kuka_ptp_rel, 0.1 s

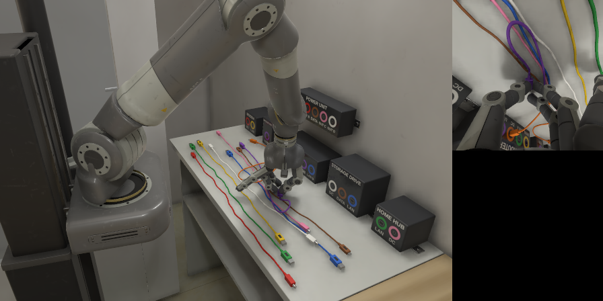R joints 27 40 48 122 -55 35 -112, 519 148 29, 8 16 -98, -91 42 -1, 2, tips 0 -5 175, 30 124 157, 0 20 178, -30 11 178. Torso joints 704. Camera 123 -699 648, 22 85 -47, 97 -25 0

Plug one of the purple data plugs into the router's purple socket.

GRIP(7.0)
SET_thumb({thumb_x 0.0, thumb_y -3.4, thumb_z -0.8})
